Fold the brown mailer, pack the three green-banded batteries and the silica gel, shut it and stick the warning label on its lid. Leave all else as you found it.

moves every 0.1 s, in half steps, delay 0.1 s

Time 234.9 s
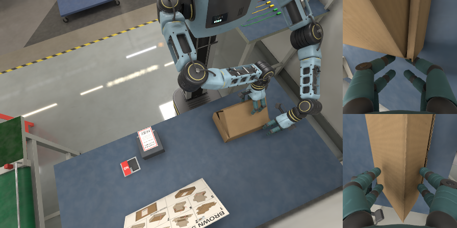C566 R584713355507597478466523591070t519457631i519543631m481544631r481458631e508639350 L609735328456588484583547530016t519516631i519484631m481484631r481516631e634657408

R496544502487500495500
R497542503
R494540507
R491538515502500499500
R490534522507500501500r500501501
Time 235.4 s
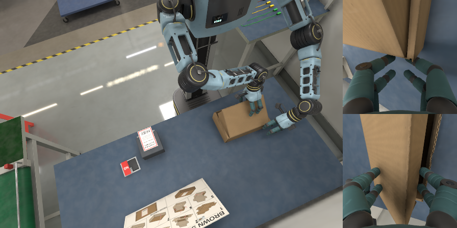C566 R584720355510595471467531589070t519456631i519543631m481543631r481456630e509643352 L609735328456588484583547530016t519516631i519484631m481484631r481516631e634657408

R488530527515500504500
R487524530521500508500i500497501
R486522532529500511500t500501500r500502501
R486520532534500513500t500506500i500492500m500493500r500509500
R488524532534500513500t500508500i500491500m500491500r500513500e505512507
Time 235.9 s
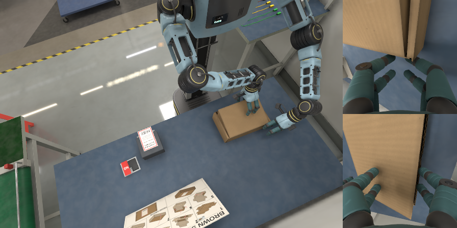C566 R582726360506598481466520592071t519454631i519541631m481541631r481453631e509646353 L610735328456588484583547530016t519516631i519484631m481484631r481516631e634657408

R489524524530500509500t500509500i500491499m500491499r500514499
R494518516t500508500i500493499m500492499r500514499
Rt500506500i500495500r500512500
R497504503505502502500t500502500i500499500m500499500r500504500
Rt500500501i500504500m500504500r500498500
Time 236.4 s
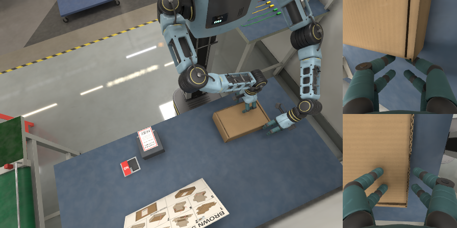C566 R581729364502600495466505594053t519462631i519531631m481531630r481467630e509647354 L610735328456588484583547530016t519516631i519484631m481484631r481516631e634658408

Rt500498500i500506500m500506500r500496500
Ri500507500m500507500r500495500
R496498502t500498500m500505501r500496501 L501494502
R497476499t500496501i500506501m500506501r500493501 L511476500496500500500
R495448498t500493501i500509501m500509501r500489501 L522456501491498500500e540484517
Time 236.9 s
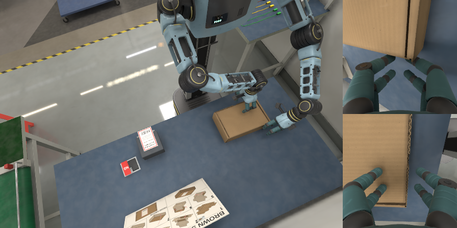C566 R581729364501600496466504594060t519461631i519537631m481537631r481465630e509648354 L610735328456588484583547530016t519516631i519484631m481484631r481516631e634658408

R491414495t500492500i500510500m500510500r500489500 L537430506486498497500e566472537
R477396488501502497500 L551414521482496495500
R452404471501506493500 L561414554480494489500
R424422450502510490500 L565422583479492483500
R401446434503514488500 L562434602480492478500
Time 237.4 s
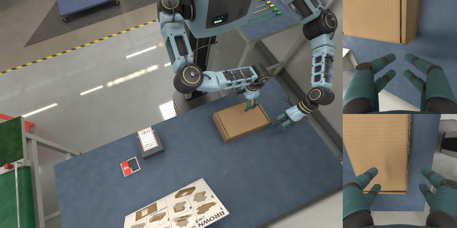C566 R577713361503600497468504595079t519452631i519547631m481548631r481452631e504641350 L619722331460588474584547528016t519516631i519484631m481484631r481516631e647653417

R388462424503516486500i500501500r500499500 L554446605480494478500
R382472420503518486500 L542458591484496483500
R380476419502518484500e356474515 L530470568488496488500
R380478419504518485500e363472525 L518482540
R380478419504518485500
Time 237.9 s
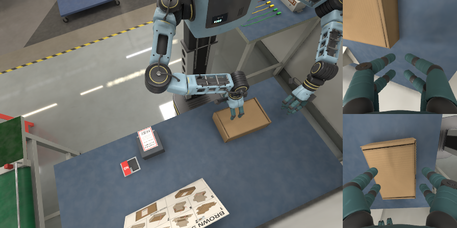C566 R556706347513599497479505598080t519452631i519548631m481548631r481452631e477636348 L628713348472588462588539526016t519516631i519484631m481484631r481516631e662645440

R382480420504518485500
R390480423503516486500 L500498504
R407482436502514488500
R430486454500510491500
R458492473
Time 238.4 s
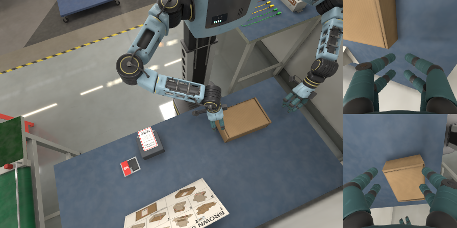C566 R536703332522597498490504599080t519452631i519548631m481548631r481452631e454631356 L629712349473588461588539526016t519516631i519484631m481484631r481516631e663644442

R479496487
hold
hold
hold
R475506507488500498500t500502500i500498500m500498500r500502500
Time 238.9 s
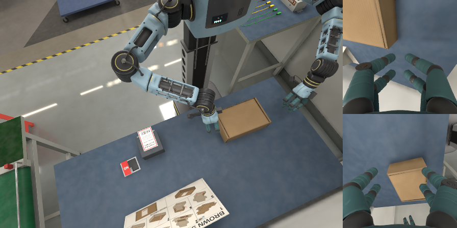C566 R532702329524597498491504600080t519452631i519548631m481548631r481452631e450631359 L629712349473588461588539526016t519516631i519484631m481484631r481516631e663644442

R444516511477500497500t500512500i500488500m500488500r500512500
R401530519459498496500
R369540524446496495500t500512500i500488500m500488500r500512500
R344546529437496495500t500512500i500488500m500488500r500512500
R334548531432496495500t500512500i500488500m500488500r500512500
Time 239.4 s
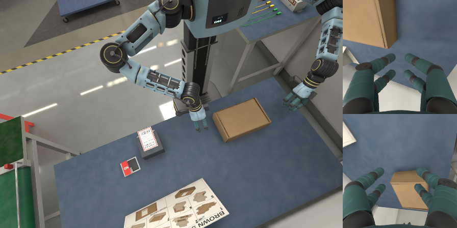C566 R517707331526594477491526596055t519465631i519536631m481536631r481464631e439630368 L629712349473588461588539526016t519516631i519484631m481484631r481516631e663644443

R340546533432496495500t500512500i500488500m500488500r500512500
R352542532435494496500t500511500i500488500m500488500r500512500
R363540531439492496500t500510497i500485496m500485496r500515496e464468597 Le500500500
R368540532444492496500t500504500i500495500m500494500r500506500e474486581 Le500500500
R369544531446492497500t500510497i500486495m500486495r500514495e486498554
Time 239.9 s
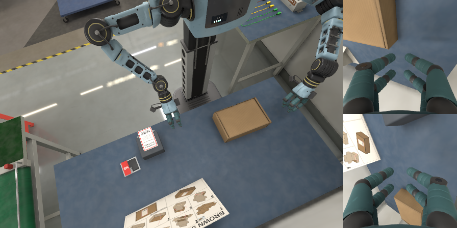C566 R490715334528577443491561579023t519481631i519520631m481520631r481480631e424622393 L629712349473588461588539526016t519516631i519484631m481484631r481516631e663644442

R361548532442494497500t500500501i500499500m500499500r500501500e500506509
R349552535437492495500t500497501i500503501m500503501r500497501e513528455
R349550533433490492500
R353548533432488490500e546598406
R377540528441488489500i500502501m500502501r500498501e549614426
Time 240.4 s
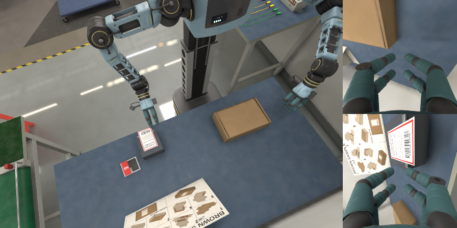C566 R458725339530546417490589545019t519482631i519517630m481517630r481483630e424624394 L629712349473588461588539526016t519516631i519484631m481484631r481516631e663644442

R404530524450492491500e543614459
R440518517466496493500
hold
R489502505
hold
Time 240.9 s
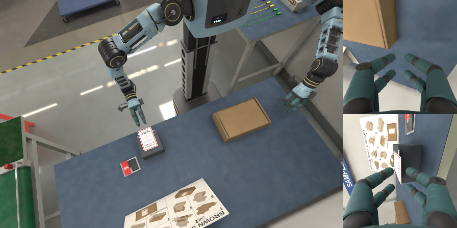C566 R442729343537522410492598520021t519481631i519519631m481518631r481481631e431642385 L629712349473588461588539526016t519516631i519484631m481484631r481516631e663644442

hold
R501500502
hold
R507504491498500501500
R513508475498498501500e503508501
R518510462
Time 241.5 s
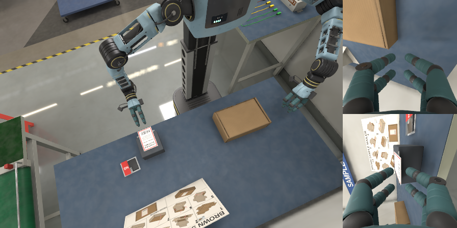C566 R442730342536521409492598520021t519481631i519519631m481518631r481481631e431643385 L629712349473588461588539526016t519516631i519484631m481484631r481516631e663644442

R518508457
R517504460
R516500462
R514498472
R508498483
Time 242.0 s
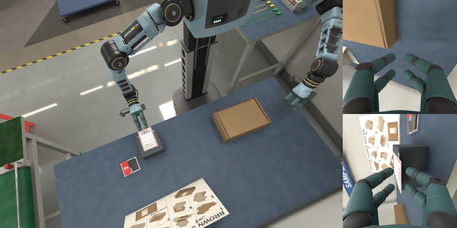C566 R445731335537520409492598519021t519481631i519519631m481518631r481481631e432644384 L629712349473588461588539526016t519516631i519484631m481484631r481516631e663644442

hold
hold
hold
hold
Rt500505500i500495500m500495500r500505500
hold
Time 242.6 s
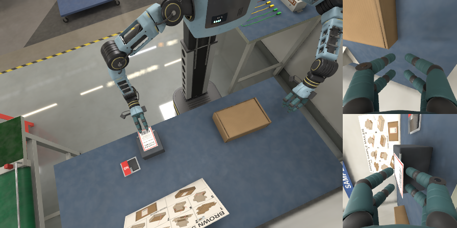C566 R446731332537520409492598519021t519481631i519519631m481518631r481482631e432644384 L629712349473588461588539526016t519516631i519484631m481484631r481516631e663644442

Rt500505500i500495500m500495500r500505500
Rt500505500i500495500m500495500r500505500
Rt500505500i500495500m500495500r500505500
Rt500505500i500495500m500495500r500505500
Rt500505500i500495500m500495500r500505500
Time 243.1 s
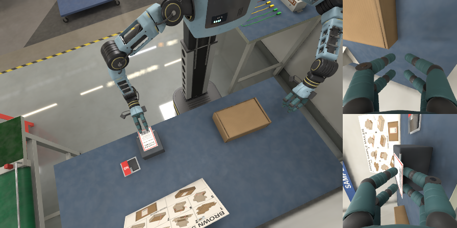C566 R446731332537520409492598519007t519489631i519512631m481511631r481488631e432644384 L629712349473588461588539526016t519516631i519484631m481484631r481516631e663644442

Rt500505500i500495500m500495500r500505500
Rt500504500i500495500m500495500r500505500
Rt500503498i500496498m500496498r500504498
Rt500505496i500492495m500492495r500508495
Rt500506497i500491495m500491495r500509495
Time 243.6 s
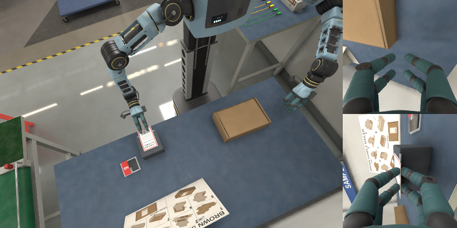C566 R446731332537520409492598519000t519494631i519507631m481507631r481493631e432644384 L629712349473588461588539526016t519516631i519484631m481484631r481516631e663644442

hold
Rt500505498m500493497
hold
hold
R502496504
R501482502
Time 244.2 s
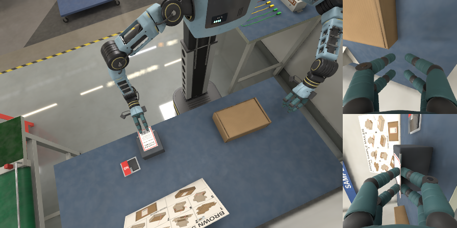C566 R446731332537520409492598519000t519494631i519506630m481506630r481494630e432644384 L629712349473588461588539526016t519516631i519484631m481484631r481516631e663644442

R501468502
R503456501
R503450501
R503446501
R502446499
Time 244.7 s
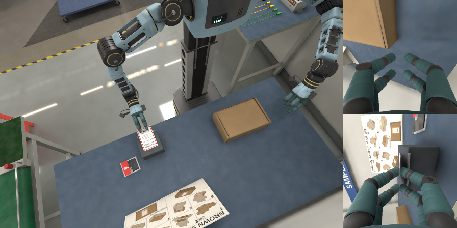C566 R446726332537521409492598519000t519494631i519506630m481506630r481494630e429638385 L629712349473588461588539526016t519516631i519484631m481484631r481516631e663644442

R501450497
R502456499
R502468499
R501482502
hold
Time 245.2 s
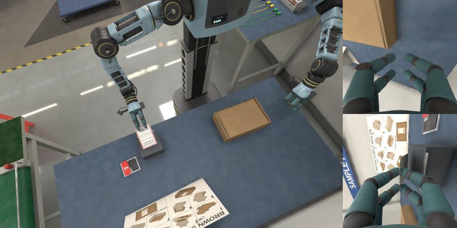C566 R447717331537521409492598519000t519494631i519506630m481506630r481494630e426630388 L629712349473588461588539526016t519516631i519484631m481484631r481516631e663644442

hold
hold
R513486505
R534476509502500499500
R574472516503500501500
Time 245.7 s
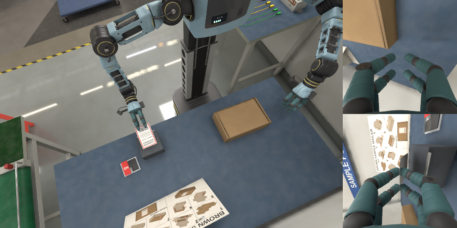C566 R447716331537521409492598519000t519494631i519506630m481506630r481494630e426629389 L629712349473588461588539526016t519516631i519484631m481484631r481516631e663644442

R615478524505500502500
R648482529508500503500
R667486532508500503500
R674486533508500503500
R676486534508500503500
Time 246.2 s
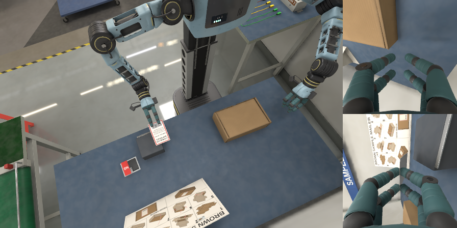C566 R464713334536524410491597522000t519494631i519506630m481506630r481494630e425626390 L629712349473588461588539526016t519516631i519484631m481484631r481516631e663644442

R675488535508500503500
R675488535510500502500e541574449
R674488538510500502500e555584441
R675488537510500502500e572594436
R674488538509498505500e590600437
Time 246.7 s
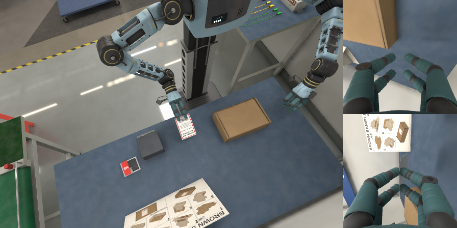C566 R501710341534530411490595528000t519494631i519506630m481506630r481494630e431638382 L629712349473588461588539526016t519516631i519484631m481484631r481516631e663644442

R675488535509498505500e607604440
R673488536509500505500e621604447
R675488535510500502500e636602456
R674488538510500502500e648594468
R674488538510500502500
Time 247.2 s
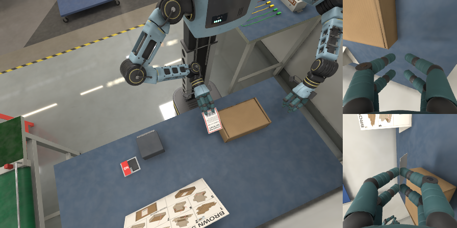C566 R534709347533536412487593533000t519494631i519506630m481506630r481494630e451658371 L629712349473588461588539526016t519516631i519484631m481484631r481516631e663644442

R666488537510500502500
R652494534508500503500
R612510526
R568528516
R530528509
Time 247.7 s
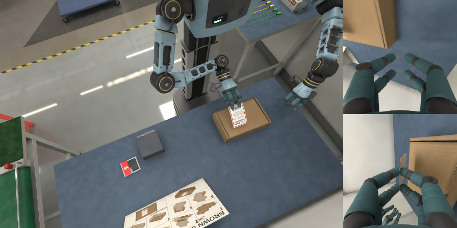C566 R565708352531541414485591538000t519494631i519506630m481506630r481494630e479672369 L630712349473588461588539526016t519516631i519484631m481484631r481516631e663644442

R509520505502500499500
hold
hold
R498500501 L498498501
hold
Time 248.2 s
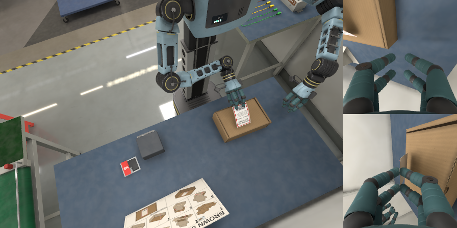C566 R569712353531542415485591539000t519494631i519506630m481506630r481494630e483674371 L629712349473588461588539526016t519516631i519484631m481484631r481516631e663644442

hold
hold
hold
R496498500
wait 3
R496500502 L476498495500522491500t500496500i500504500m500505500r500496500
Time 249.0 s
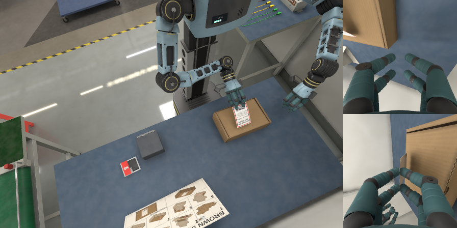C566 R569711353531542415485591539000t519494631i519506630m481506630r481494630e483674371 L629712349473588461588539526016t519516631i519484631m481484631r481516631e663644442

L456498489501544482500
L433498481502566475500t500496500i500504500m500505500r500496500
L421498480502576471500t500495500i500504500m500505500r500496500
L415496476503582468500i500504500m500505500r500496500
R499500498 L412496477503586468500t500495500i500504500m500505500r500496500
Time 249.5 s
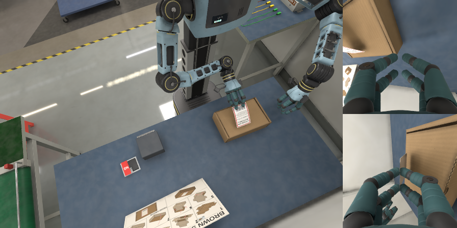C566 R569712353531542415485591539000t519494631i519506630m481506630r481494630e483674371 L622712347473591470596529501007t519512631i519489631m481489631r481512631e661645435

R501508487 L412496477503586468500t500495500i500504500m500505500r500496500e452496405
R503516477503500501500 L412496477503586468500t500495500i500504500r500496500
R500526480505500502500 L409498476503586468500t500498499i500504499m500505498r500496499
R497534493508500503500 L404500474503586468500t500488494i500519490m500520489r500481490
R494536507511500504500 L391508471505586467500t500492496i500513494m500513493r500488494
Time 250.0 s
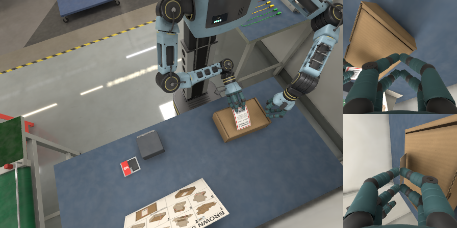C566 R569714350530543415485590541000t519494631i519506630m481506630r481494630e483673370 L604712342481597487582508444000t519506631i519493631m481494631r481507631e651645418

R493538514511500504500 L378514466506584469500t500497499i500505498m500506498r500495498
R493538518511500504500 L370524463508578473500t500498499i500504498m500505498r500496498
R492536517511500504500 L370530463509570474500i500504498m500505498
R495526513 L397540475507550482500t500498499i500504498
L432544490503532488500m500505498
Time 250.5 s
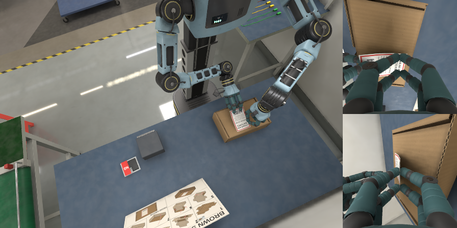C566 R568721352529549418483587546000t519494631i519506630m481506630r481494630e483675372 L584716336495600498547501412000t519506631i519493631m481495631r481507631e630645399

L465536500
Lr500496498
R502500504
Li500504498m500504498
hold
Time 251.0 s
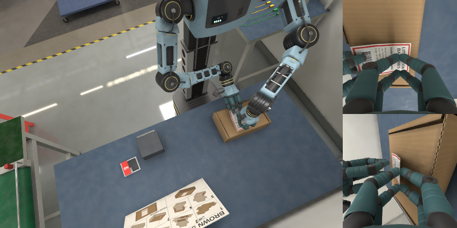C566 R568723353529551419482586548000t519494631i519506630m481506630r481494630e483675373 L575722335500600500534500406000t519506631i519493631m481495631r481508631e618647395

Lt500498499
hold
Lm500504498
R502498504 L502498504
R503500503 Li500503498
L502498504r500496498
hold
